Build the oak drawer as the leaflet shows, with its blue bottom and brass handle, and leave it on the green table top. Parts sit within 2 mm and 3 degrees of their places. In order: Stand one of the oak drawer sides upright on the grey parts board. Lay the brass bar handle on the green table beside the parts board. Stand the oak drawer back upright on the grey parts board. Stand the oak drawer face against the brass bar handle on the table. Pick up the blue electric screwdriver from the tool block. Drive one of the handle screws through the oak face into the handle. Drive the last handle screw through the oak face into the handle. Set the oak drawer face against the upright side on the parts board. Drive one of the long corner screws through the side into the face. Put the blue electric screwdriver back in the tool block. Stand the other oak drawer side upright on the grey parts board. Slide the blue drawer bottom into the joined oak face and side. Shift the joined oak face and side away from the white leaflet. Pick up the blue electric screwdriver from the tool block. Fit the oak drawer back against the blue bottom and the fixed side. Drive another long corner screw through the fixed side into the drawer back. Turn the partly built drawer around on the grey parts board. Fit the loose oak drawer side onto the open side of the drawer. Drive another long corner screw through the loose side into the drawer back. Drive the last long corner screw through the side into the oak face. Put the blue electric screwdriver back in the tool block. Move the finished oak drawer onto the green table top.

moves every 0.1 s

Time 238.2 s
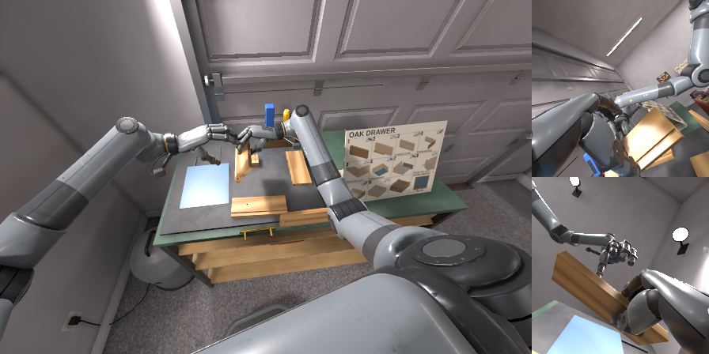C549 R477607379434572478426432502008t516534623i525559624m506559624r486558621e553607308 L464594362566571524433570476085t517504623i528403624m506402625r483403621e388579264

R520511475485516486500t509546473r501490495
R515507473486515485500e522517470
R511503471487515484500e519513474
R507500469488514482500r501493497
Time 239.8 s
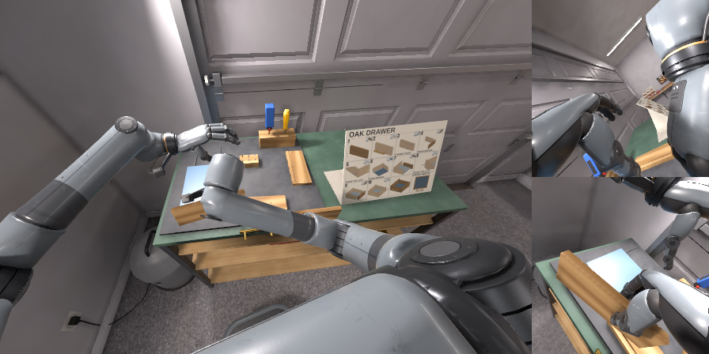C549 R457622331499599487461512591008t518534624i525559624m506558624r487557620e546614299 L464594362566571524433570476085t517504623i528403624m506402625r483403621e388579264

R455526495510517497500e463491509
R461527498509515499500e471484517
R473525501506511501500e480488511
R483522502504507501500e487496501
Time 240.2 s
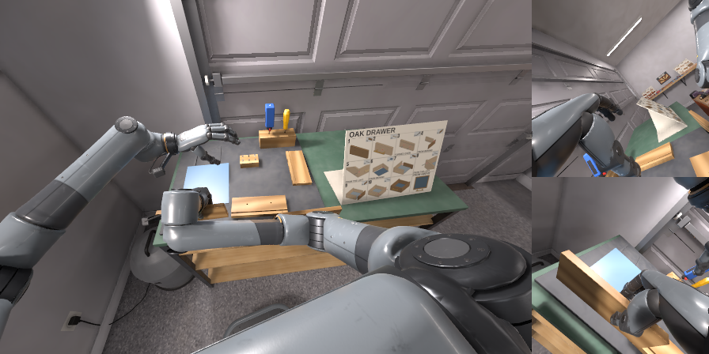C549 R441634330501600499482501598008t518534624i525559624m506558624r487557620e533609303 L464594362566571524433570476085t517504623i528403624m506402625r483403621e388579264

R492515501
R498509500500501501500
hold
R501501500
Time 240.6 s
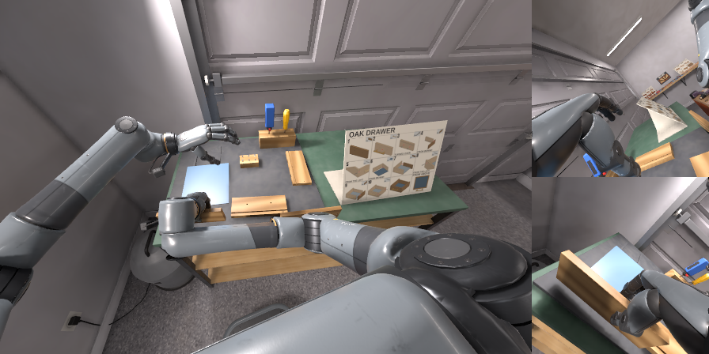C549 R439639331500600500485500599008t518534624i525559624m506558624r487557620e531610303 L464594362566571524433570476085t517504623i528403624m506402625r483403621e388579264

hold
hold
hold
R499501501499498500500
R498503502499497501500t506545473i498473487
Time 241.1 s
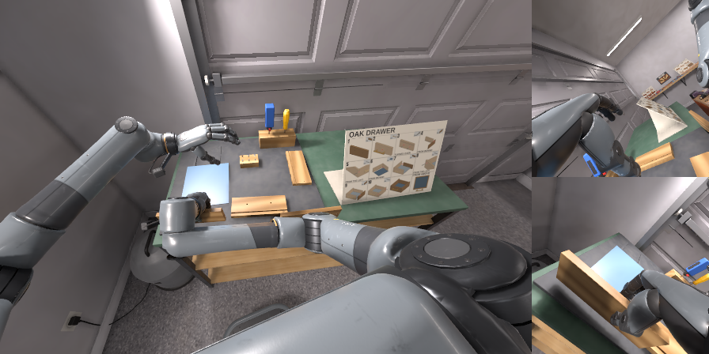C549 R439639331500600500484500599008t518534624i525559624m506558624r487557620e532610303 L464594362566571524433570476085t517504623i528403624m506402625r483403621e388579264

R498504502498497501500
R499505502498496501500
R499505502498496501500
R499505501
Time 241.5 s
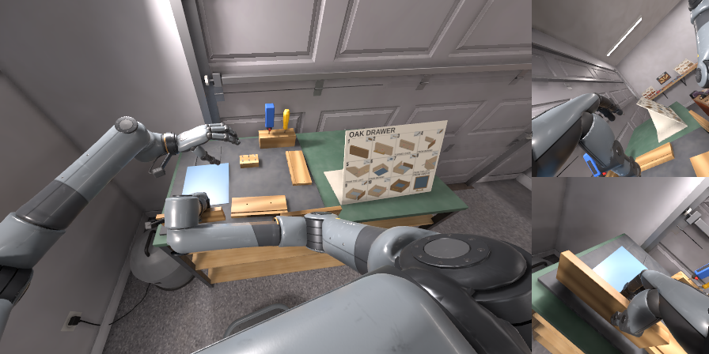C549 R438641332499600497479502598008t517534623i525560625m506558624r487557620e533610303 L464594362566571524433570476085t517504623i528403624m506402625r483403621e388579264

R500505501
R500505500
R500505500
R500505500
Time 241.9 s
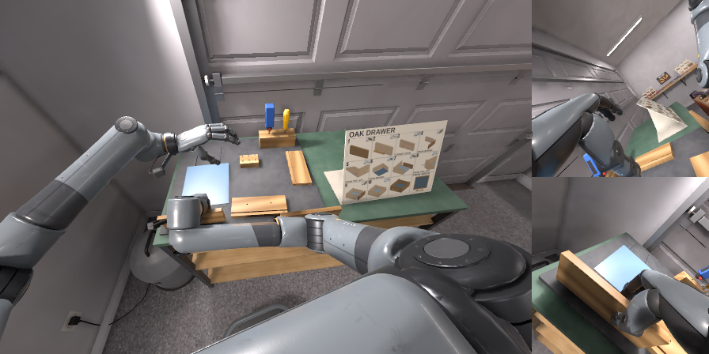C549 R437644332499600497478503598008t517534623i525560625m506558624r487557620e533610303 L464594362566571524433570476085t517504623i528403624m506402625r483403621e388579264

R500505499
R500504499
hold
hold
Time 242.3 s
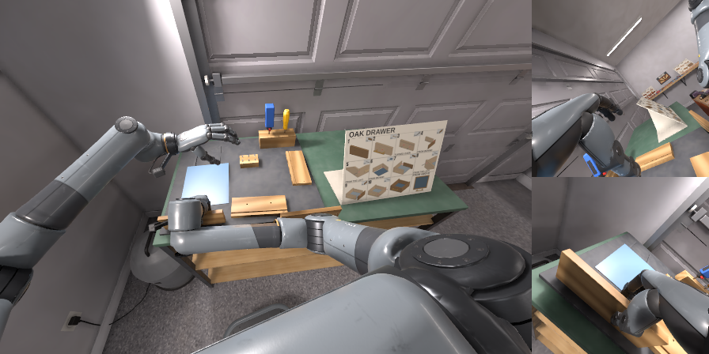C549 R437645332498600497478503598008t517534623i525560625m506558624r487557621e533611302 L464594362566571524433570476085t517504623i528403624m506402625r483403621e388579264

Rt505540479i498477489m500490495r500494497
Rt502518494i499490496m500496498r500497499
Rt500499500i500501500m500501500r500501500
Rt500499500r500501500
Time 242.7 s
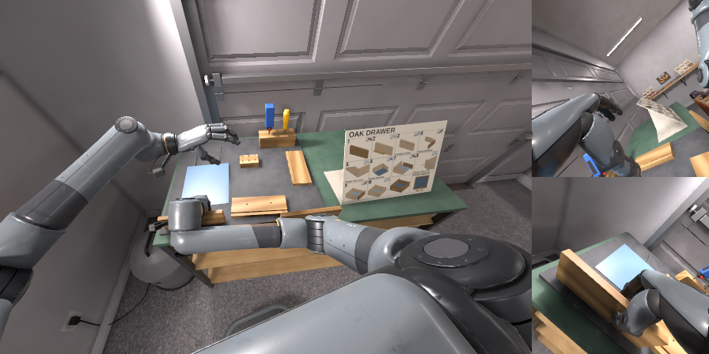C549 R437645332498600497478503598010t518533624i525560625m506559624r486557621e533611302 L464594362566571524433570476085t517504623i528403624m506402625r483403621e388579264

Rt500499500i500502500m500502500r500502500
Rt500499500i500502500m500502500r500502500
Rt500496499i500504500m500504500r500505500
Rt499490499i501509500m500509500r499510500
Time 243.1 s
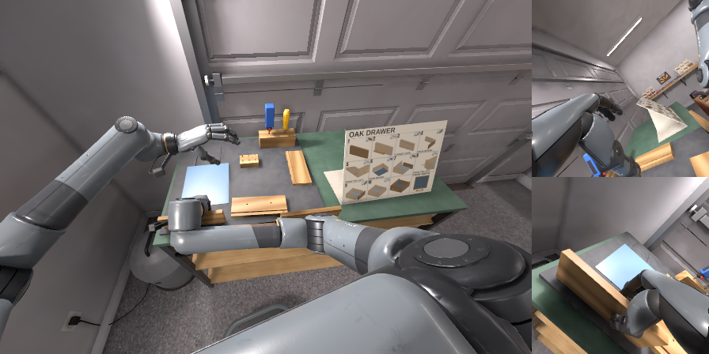C549 R437645332498600497478503598015t518531624i525563625m506561624r486560621e533611302 L464594362566571524433570476085t517504623i528403624m506402625r483403621e388579264

Rt499489500i501510500m500511500r499511500
Rr499510500
Rt500497500
hold
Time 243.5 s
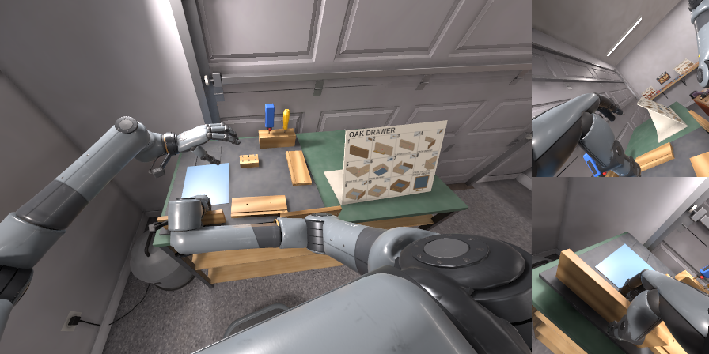C549 R437645332498600497478503598036t517520624i526573625m506573624r485573621e533611302 L464594362566571524433570476085t517504623i528403624m506402625r483403621e388579264

hold
hold
hold
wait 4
R500497500
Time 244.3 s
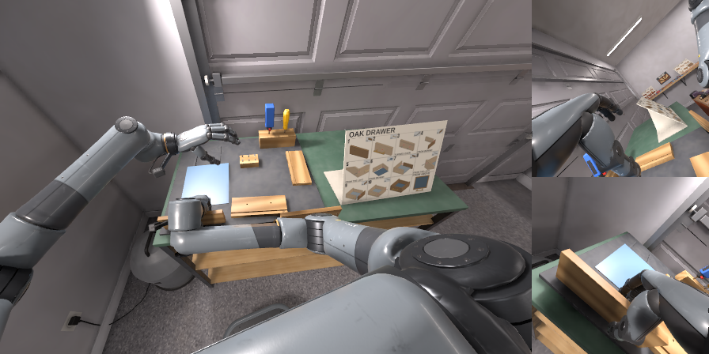C549 R437645332499600497478503598036t517521623i526573625m506573624r485573621e533611302 L464594362566571524433570476085t517504623i528403624m506402625r483403621e388579264

R501492500
R503485501
R506479502t500498500i500501500m500502500r500502500e505493510
R516480504500501501500t500493500i501507500m500507500r499507500e514493512
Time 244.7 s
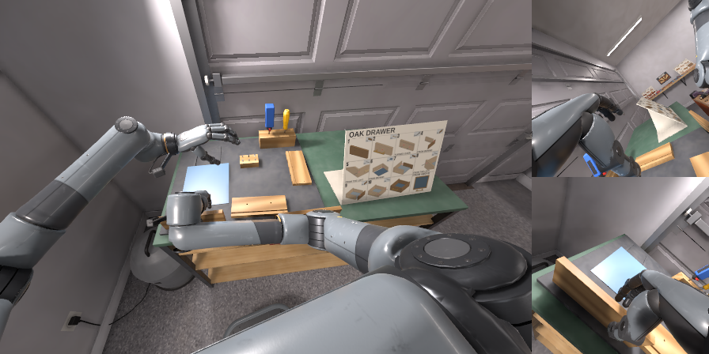C549 R439638333498600497478503598038t517520623i526574625m506574624r485575621e534609304 L464594362566571524433571476085t517504623i528403624m506402625r483403621e388579264

R529484507t500487500i501512500m500513500r499512500
R544493511500502501500t500483500i502516500m500516500r499516500
R555500514501504501500t500482500i502517500m500517500r498517500
R560504515501504501500t500482500i502517500m500518500r499514500e556502493
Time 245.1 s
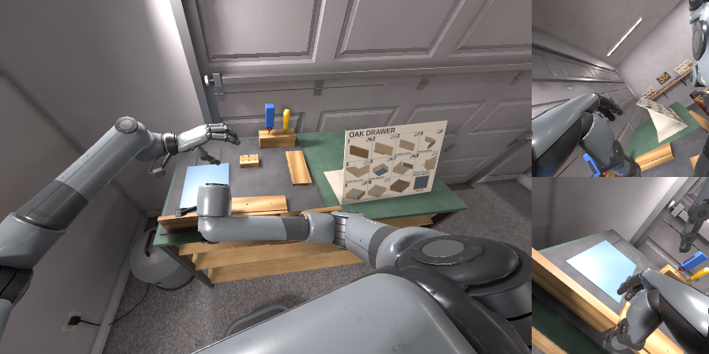C549 R459636338496600498482501598077t517500624i528594625m506593625r483594621e550610305 L464594362566571524433571476085t517504623i528403624m506402625r483403621e388579264

R562506515501504500500t500484498i501512499m500516500r499512500e559497490
R563506516501504500500t500491498i501509498r499508500e559493485
R563506516501504501500r499507500e558489481
R560507515502504501500e555486479
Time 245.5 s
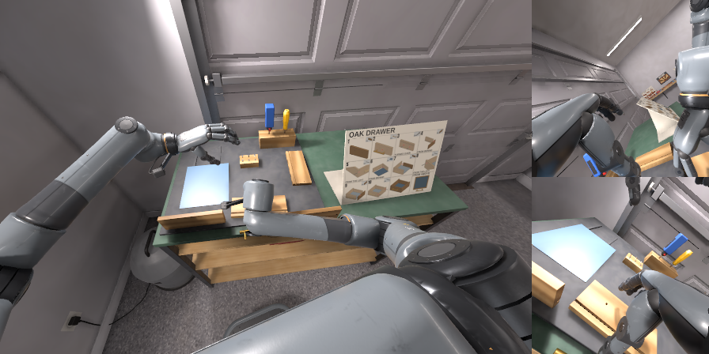C549 R486639345494600500488499599096t517488622i529603625m506606625r482605621e576607298 L464594362566571524433571476085t517504623i528403624m506402625r483403621e388579264

R558508514502504501500e550482478
R547510512
R534511509500502500500
R520511505
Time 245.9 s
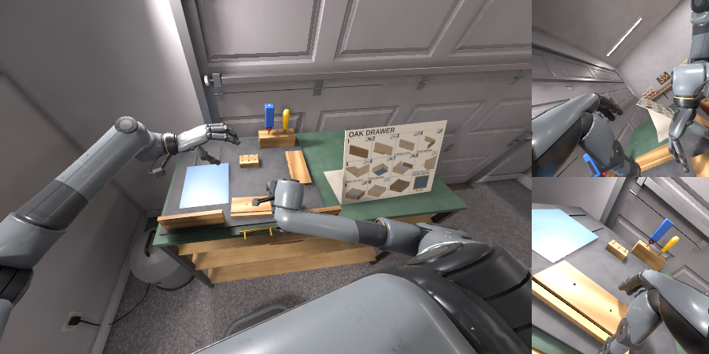C549 R504643349493600502491498600096t517488622i529603624m506607625r482606621e593601290 L464594362566571524433570476085t517504623i528403624m506402625r483403621e388579264

R509509502
R503505501
hold
hold
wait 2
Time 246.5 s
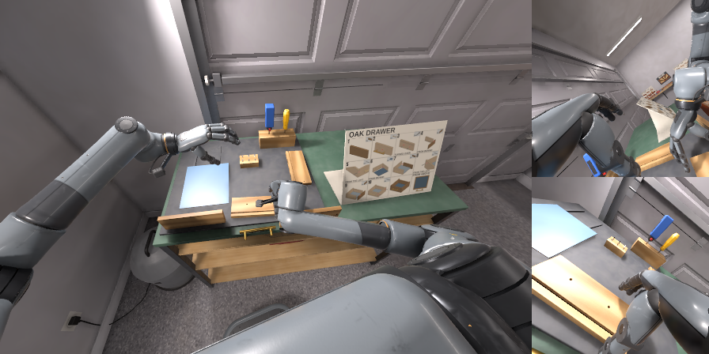C549 R505645350494600502492498600096t517488622i529603624m506607625r482606621e595600289 L464594362566571524433570476085t517504623i528403624m506402625r483403621e388579264

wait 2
R499501500
R498503499501501500500i500502499
R497505499
R497505498500501500500
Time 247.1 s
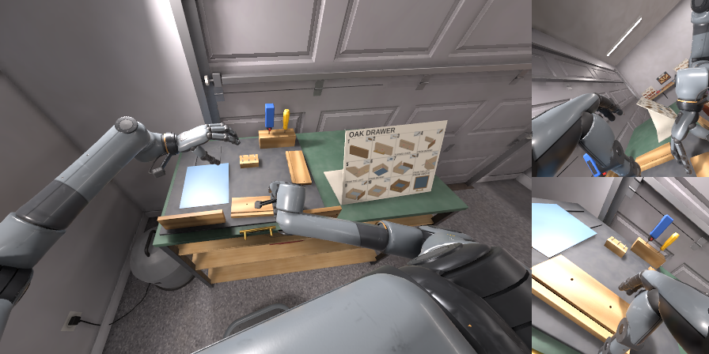C549 R505646350494600503493497600096t517488622i529602625m506607625r482606621e594601288 L464594362566571524433570476085t517504623i528403624m506402625r483403621e388579264

R497505498
R499505499
R500506500
R500506500500501500500
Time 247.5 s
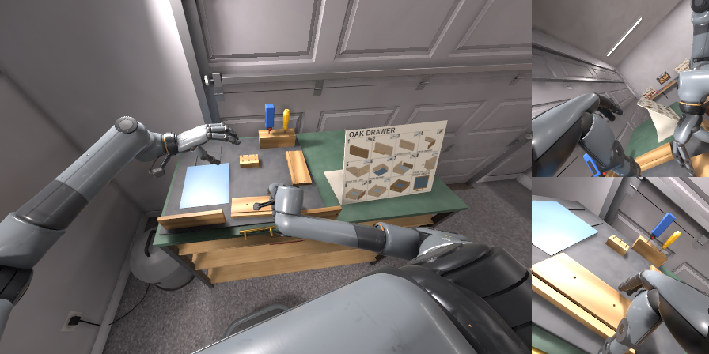C549 R504648349494600502493497600096t517488622i529601625m506607625r482606621e593602288 L464594362566571524433570476085t517504623i528403624m506402625r483403621e388579264

R500506500
R500506500
R500506500
R500506499i501505498
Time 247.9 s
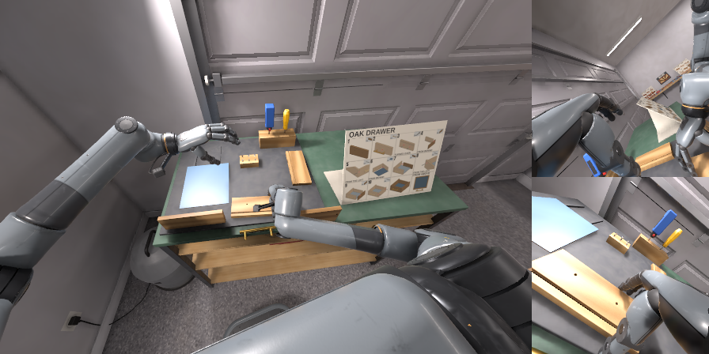C549 R504651349494600503494497600096t517488622i529602625m506607625r482606621e592603287 L464594362566571524433570476085t517504623i528403624m506402625r483403621e388579264

R500506499
R500506499i501505498
R500506500
R500506499
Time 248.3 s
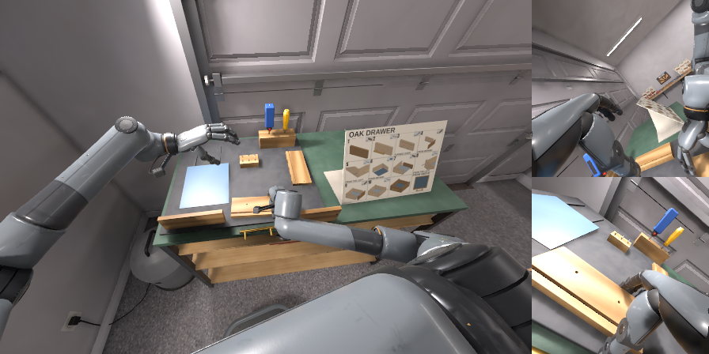C549 R504652349494600503494497600096t517488622i529605624m506606625r482606621e592604287 L464594362566571524433570476085t517504623i528403624m506402625r483403621e388579264

R500500499
R500499500
Ri500503499
hold
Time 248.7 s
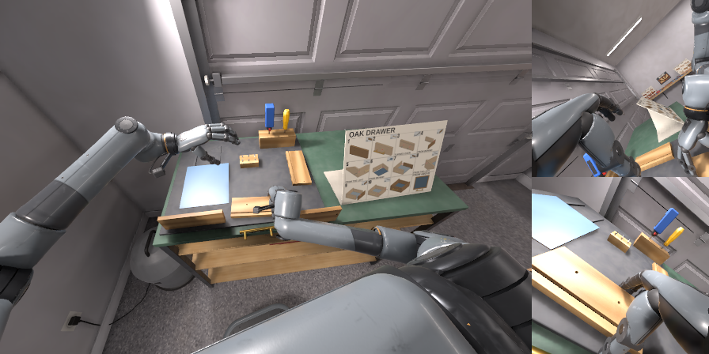C549 R504652349494600503494497600096t517488622i529605624m506607625r482606621e592604287 L464594362566571524433570476085t517504623i528403624m506402625r483403621e388579264

Ri500501499
Ri500499500
hold
hold
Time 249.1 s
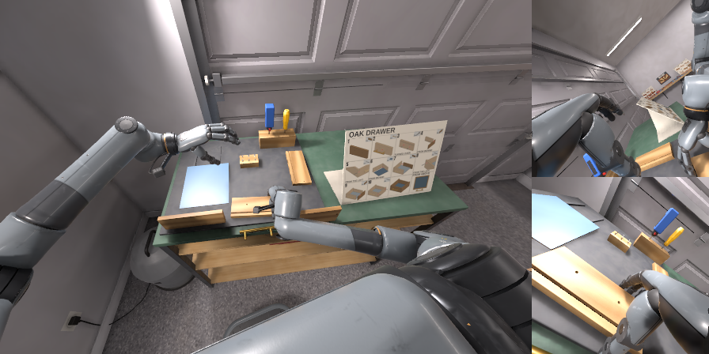C549 R504652349494600503494497600096t517488622i529606623m506607625r482606621e592604287 L464594362566571524433570476085t517504623i528403624m506402625r483403621e388579264

Rt500512502i499490502m500495500r500495500
hold
Ri499491501m500495500r500495500
Rt500507500i500500501m500495500r500495500
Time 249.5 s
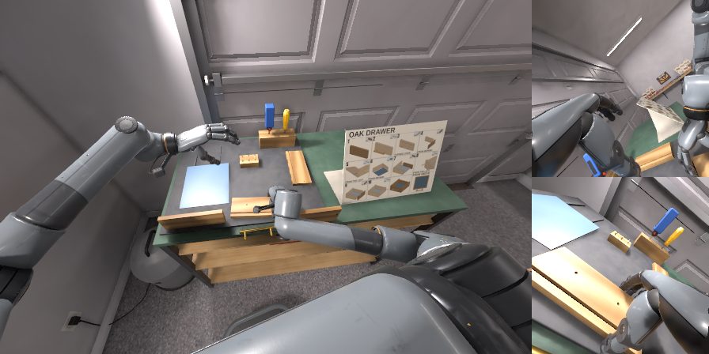C549 R504652349494600502494497600086t517497623i528597625m506602625r483601621e592604287 L464594362566571524433570476085t517504623i528403624m506402625r483403621e388579264

Rt500501500i500502500m500495500r500495500
Rm500495500r500495500
Ri500501499m500495500r500495500
Ri500501500m500495500r500495500
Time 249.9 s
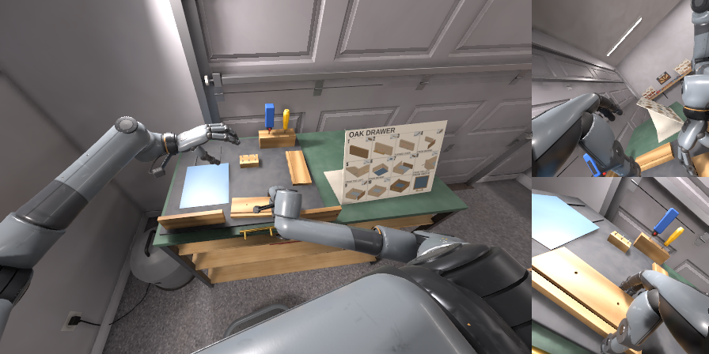C549 R504652349494600502494497600084t516497623i528599625m506597624r483596621e592604287 L464594362566571524433570476085t517504623i528403624m506402625r483403621e388579264

Rm500495500r500501500
Rt500510501i500495501m500498500r500499500
Rt501531500i499483502m500493500r500496500
Rt503549494i498473501m500487500r500493501
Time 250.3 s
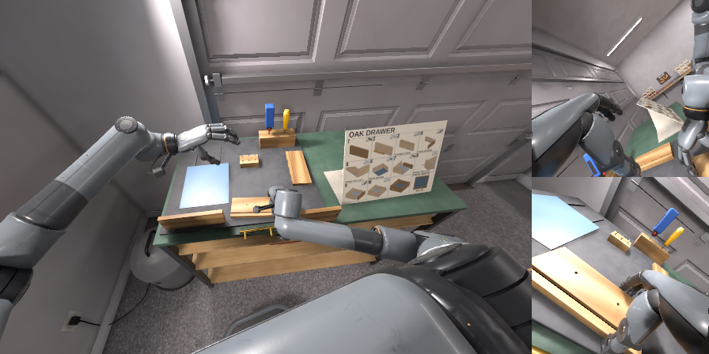C549 R504652349494600502494497600082t516498623i528597625m506596624r483595621e592604287 L464594362566571524433570476085t517504623i528403624m506402625r483403621e388579264

Rt504555490i498471500m500484499r501492501
Rt504555489i498471500m500483499r501491501
Rr500492500
hold
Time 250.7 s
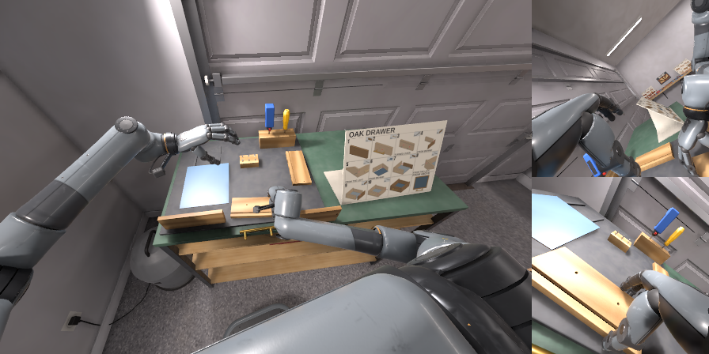C549 R504652349494600502494498600078t516501624i528596625m506595624r483595621e592604287 L464594362566571524433570476085t517504623i528403624m506402625r483403621e388579264

hold
L499498502498498501500t500494500i499506500m500505500r500504500
L498497503495495502500t500489500i499512500m500511500r501510500
L496494505492492504500t500488500i499513500m500512500r501511500
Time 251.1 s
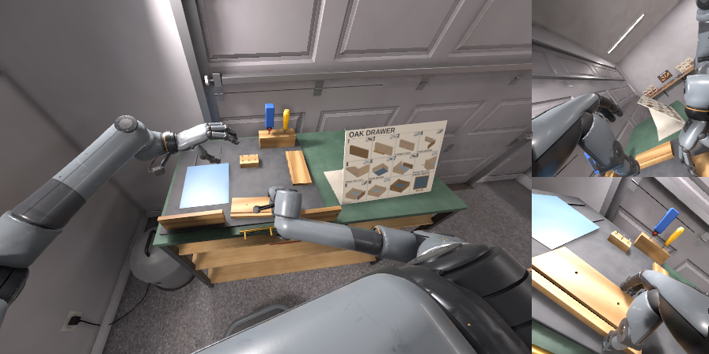C549 R504652349494600502494498600078t516501624i528596625m506595624r483595621e592604287 L463593362565573523433569471074t517498624i528409624m506407625r483407621e387577264

L495492507490489506500t500488500i499513500m500512500r501511500
L494490508488487507500t500489500i499506500m500511500r501511500
L494490508486485507500t500496500i499505500m500505500r500505500
L494489509486485507500t500497500i500503500m500504500r500505500
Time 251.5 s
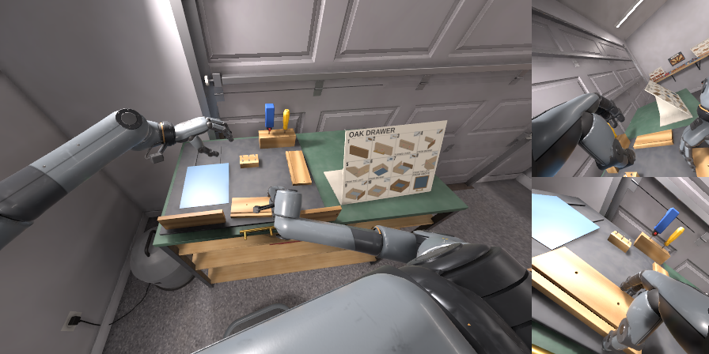C549 R504652349494600502494498600078t516501624i528596625m506595624r483595621e592604287 L460590365553582520435555448049t517486624i527420624m506421625r484420621e382564265

L494489509487486507500t500501500i500501500m500501500
Re500500500 L494490509487486507500t500492499i500504500m500504499e501456505
L494490509487485507500t500499500i500501500m500501500
L493489510486484507500t500494500i500504500m500502500
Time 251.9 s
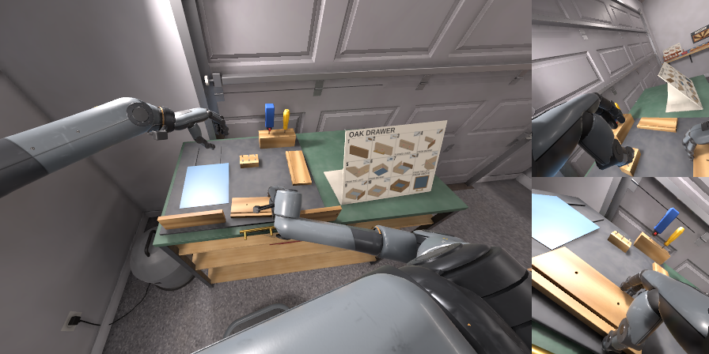C549 R504652349494600502494498600078t516501624i528596625m506595624r483595621e592604287 L457586369541590513444536426042t517482623i526424625m506424624r485422621e383546267

L493489510484483507500t500502500i500499500m500499500
L492488512483482508500i500499500
L492487513482481510500
L491486514481480510500
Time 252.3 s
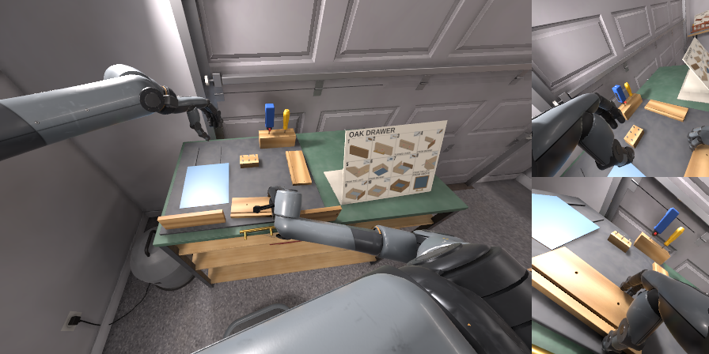C549 R504652349494600502494498600078t516501624i528596625m506595624r483595621e592604287 L453581372530595501460514409044t517483623i526423625m506423624r485422621e389533272

L491486514480479510500
L490487514480478511500
L491488514480479511500
L492488513482481510500
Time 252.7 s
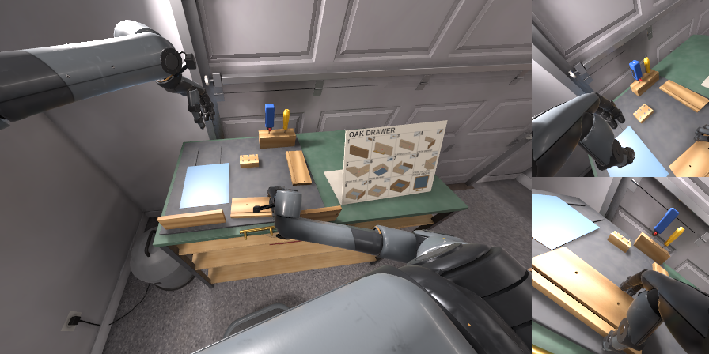C549 R504652349494600502494498600078t516501624i528596625m506595624r483595621e592604287 L448575378518596477495478403045t517484623i526423625m506423624r485422621e403525282

L492490512484483509500
L493491510486485507500
L495494507488488505500
Rt506553489m500482499r500491501 L497497505492493504500
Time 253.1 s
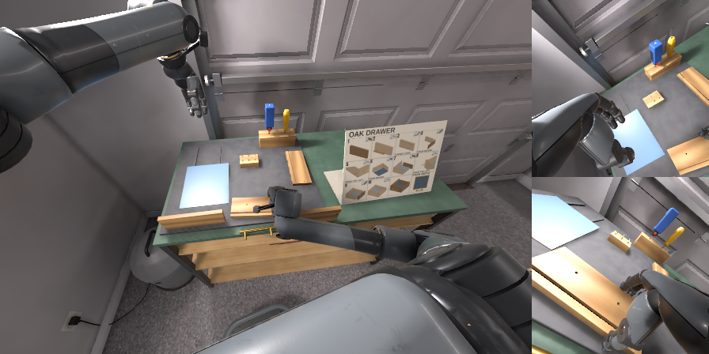C549 R504652349494600502494498600078t516501624i528596625m506595624r483595621e592604287 L444571382516591461520459411045t517484623i526423625m506423624r485422621e421525291

L499498503495496503500
L499499501
hold
hold
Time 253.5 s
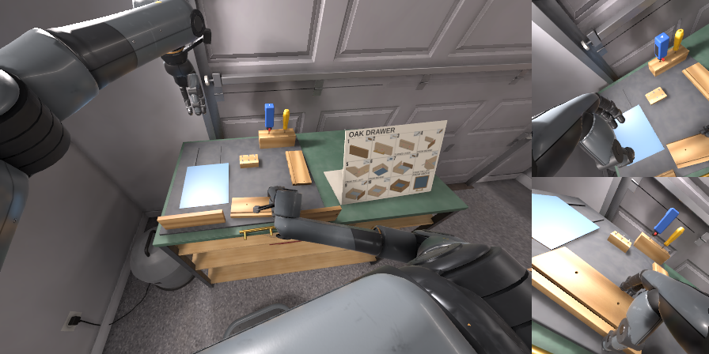C549 R504652349494600502494498600078t516501624i528596625m506595624r483595621e592603287 L444570383515589458524455414045t517484623i526423625m506423624r485422621e427526293

hold
R500498500 L501505498
R500494500 L502511495e489496496
R497487501503500501500 L503518491
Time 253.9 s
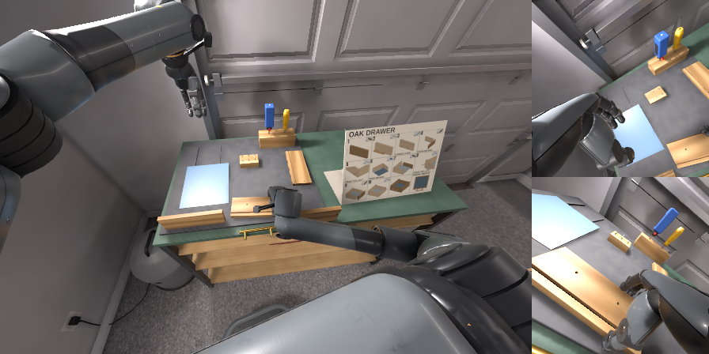C549 R504651349494600502494498600078t517501624i528596625m506595624r483595621e592603287 L444572382515589457524455414045t517484623i526423625m506423624r485422621e424525292

R493480503505499501500 L503523488
R487473505510498502500 L504525487
R482468508514497503500 L503521489
R476465511519496503500 L502514494
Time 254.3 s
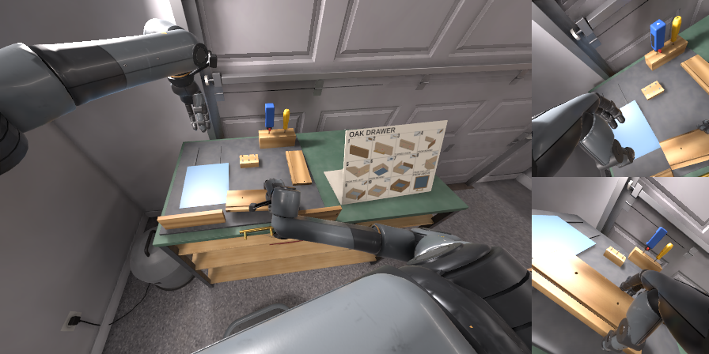C549 R499641352491598515492484598078t517501624i528596625m506595624r483595621e591604289 L446582377514589458524455414045t517484623i526423625m506423624r485422621e417525290

R472463513523495504500e488503510 L501507497
R469464513524495504500e487503511 L501502499
R469464514525495504500e485503512
R469464514525494504500e484503513
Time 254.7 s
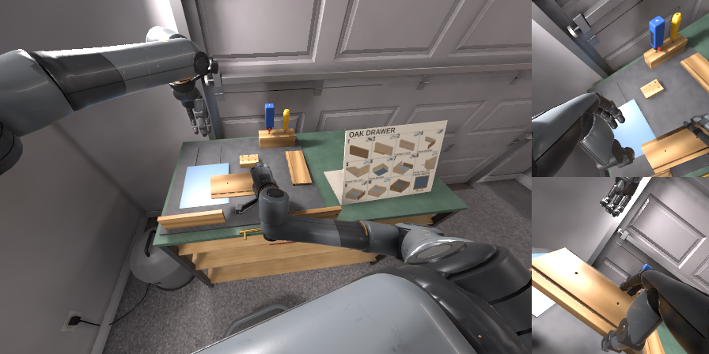C549 R486625359485587547487451586078t517501624i528596625m506595624r483595621e584606293 L446584376515589458524455414045t517484623i526423625m506423624r485422621e415526289

R469464515525494505500e484501514
R469464515525495505500e482500515
R470466515525495504500e482498516
R472469513523495504500e483497516
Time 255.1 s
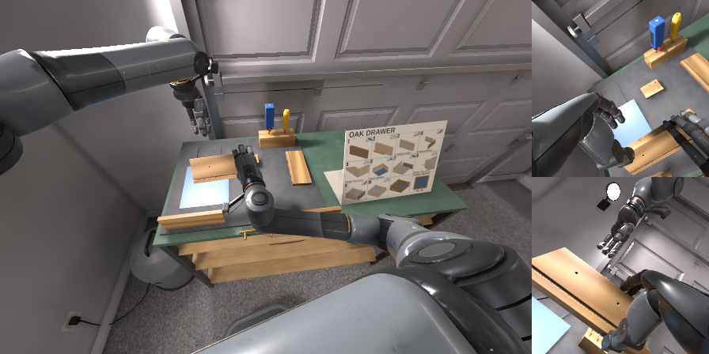C549 R473609366477563574484422561078t517501624i528596625m506595624r483595621e576606300 L446584376515589458524455414045t517484623i526423625m506423624r485422621e415526289

R477473512519495504500
R483480509514496503500
R489486506509498502500
R495493502505499501500t504553489i498471499r500492500
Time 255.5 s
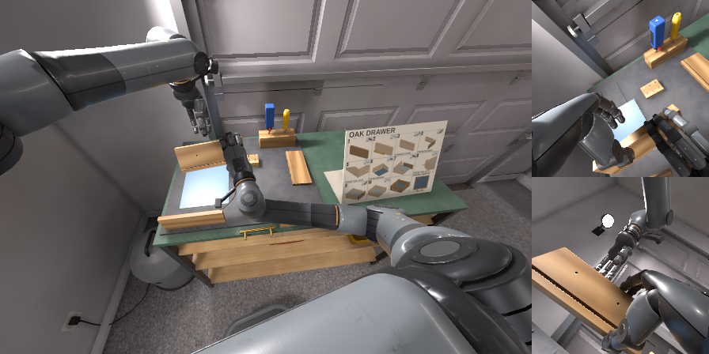C549 R465600371471544585485410542078t517501624i528596625m506595624r483595621e571604305 L446584376515589458524455414045t517484623i526423625m506423624r485422621e415526289

R499497500
R501499499500500501500
R501499500
Ri498472500r500491501 L500500499
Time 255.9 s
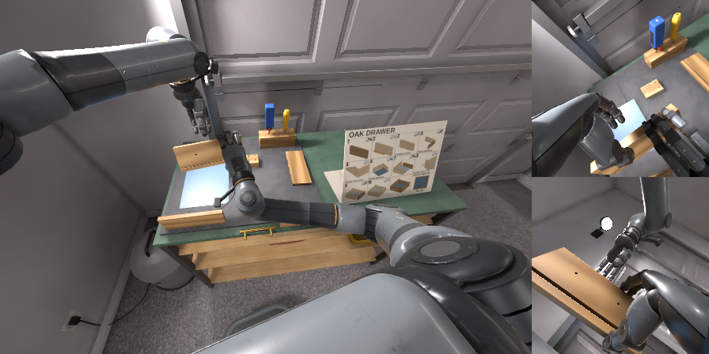C549 R464599371470543585485410540078t515501624i528595625m506595624r483595621e571604305 L446584376515589458524455414045t517484623i526423625m506423624r485422621e415526289

L501503498
L501506496
L502510493
L503514491501500500500t500497500i500502500m500502500r500503500
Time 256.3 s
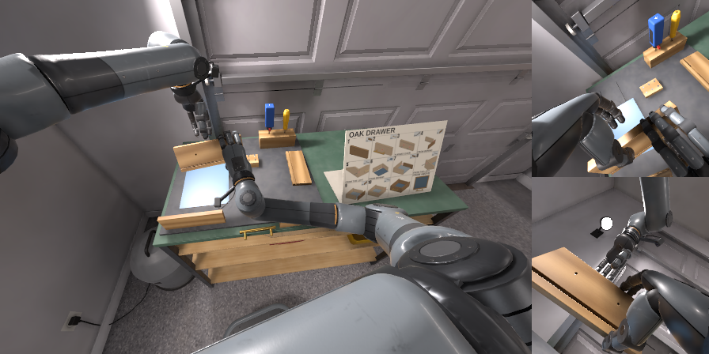C549 R464600371470543585485410540078t515501624i528595625m506595624r483595621e571604305 L447586375515589458524455414045t517484623i526423625m506423624r485422621e414526288

L503516491t500495500i500505500m500504500r500505500
L502515492m500504500r500505500
L503512494t500496500i500504500m500504500r500504500
L502508496t500496500m500501500
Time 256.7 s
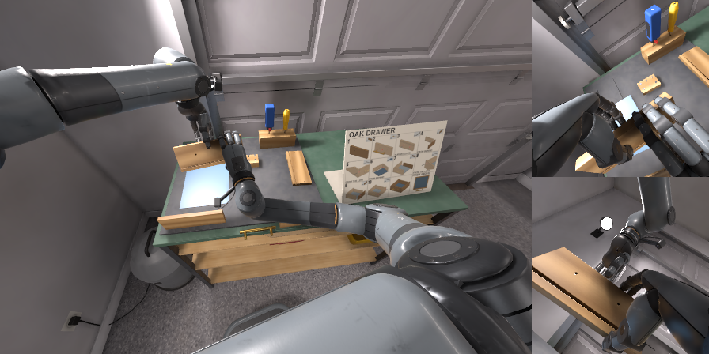C549 R464599371470543585485410540078t515501624i528595625m506595624r483595621e571604305 L448592372515590458524456413036t517480623i526427625m506426624r485427621e410527287

Lt501485497i499508498m500504499
R500499499 Lt500499500i500501500m500500501
Lt500491498i500506499m500504499
L500500499t499507501i500497501m500500501
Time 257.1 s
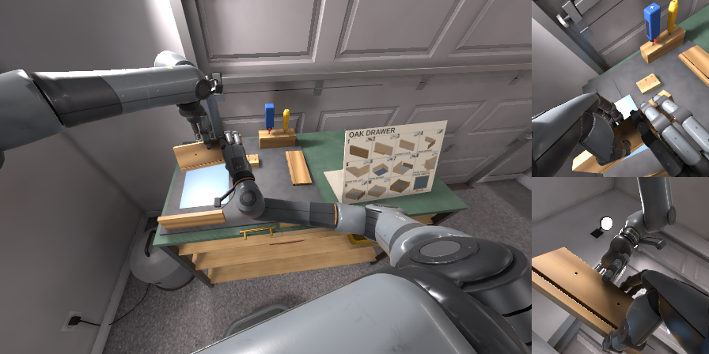C549 R464599371470543585485410540078t515501624i528595625m506595624r483595621e571604305 L448594371515590458524456413025t517472622i525432624m506429624r485429621e410528287

Rt507553490i498471500r500491501 Lt500502501i500500501m500502500r500503500
Ri498471500r500492501 Lt500501502i500502501m500504501r501506500
Lt500498501m500505500
Lt500496500i499506500m500505500r501506500
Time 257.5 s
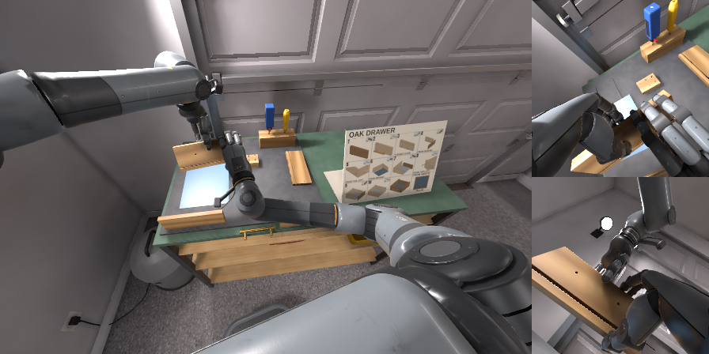C549 R464599371470543585485410540078t517501624i528595625m506595624r483595621e571604305 L448594371515590458524456413023t517473624i525433625m506433625r486434621e410528287

Lt500495500i500501500m500506500r501506500
Lt500495500r501506500
Rt505553489i498471500r499493500 Lt500496500m500501500r500501499
Lt500499499i500502499m500502499r500502499
Lt502482494i499512497m500507497r500504498
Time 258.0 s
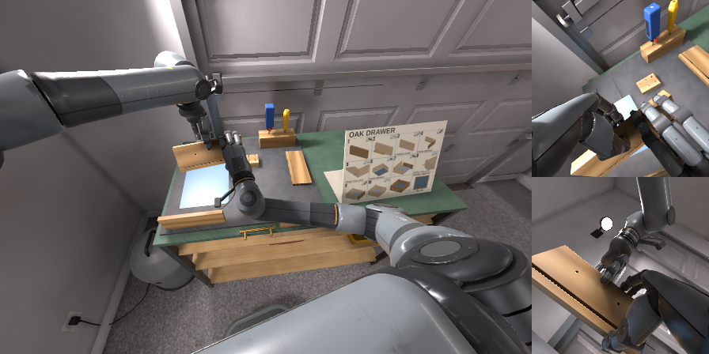C549 R464599371470543585485410540078t517501624i528595625m506595624r483595621e571604305 L448594371515590458524456413016t517468624i525435625m506436625r486437621e410528287

Ri498471500r500492500 Lt504466484i498521492m500512494r500506498
Lt507456474i498527488m500516492r501507497
Lt507457475m500515493
hold
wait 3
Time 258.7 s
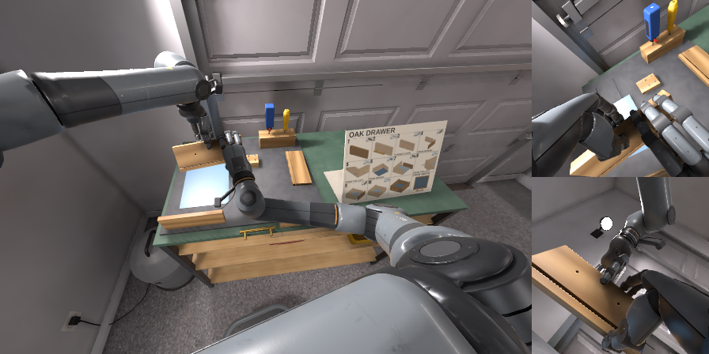C549 R464599371470543585485410540078t517501624i528596625m506595624r483595621e571604305 L448594371515590458524456413011t517465623i525438624m506438624r486439621e410528287

hold
L500499499
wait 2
R500500500t503541496i499478501m500487500r500494500
Rt501514501i500493501m500495500r500498500
Rt500499500i500501500m500501500r500501500
Rt500499500
Rt500499500i500502500m500502500r500502500
Rt500499500i500502500m500503500r500503500
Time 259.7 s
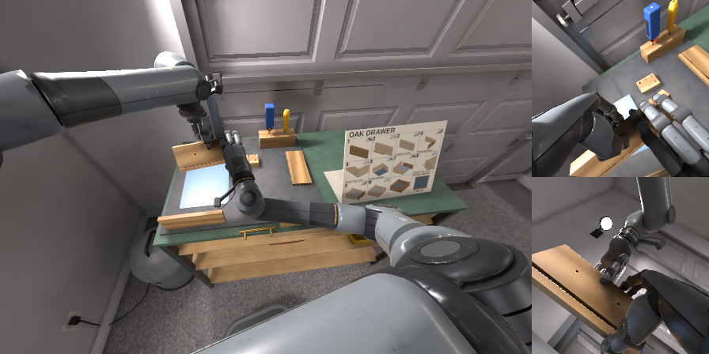C549 R464599371470543585486410540084t517497623i528598625m506597625r483596621e571604305 L448594371515590458524456413011t517465623i525437624m506438624r486439621e410528287

Rt500495500i501505500m500506500r499506500
Rt500491499i501507499m500507500r499507500
Rt500494499m500504500
Ri500501500r500502500
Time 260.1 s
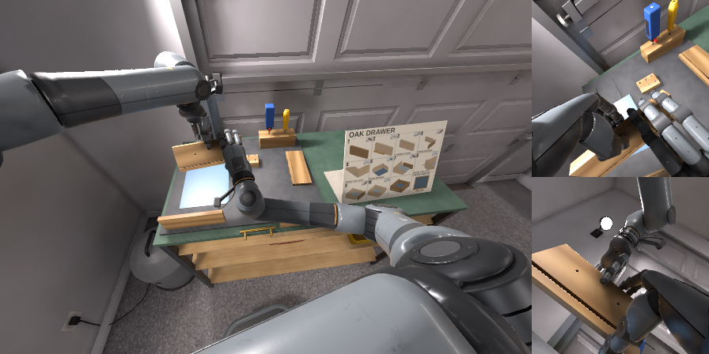C549 R464599371470543585486410540096t516489622i529605624m506604625r482603621e571604305 L448594371515590458524456413011t517465623i525437624m506438624r486439621e410528287

Rt500501500i500499500
hold
hold
B504500498
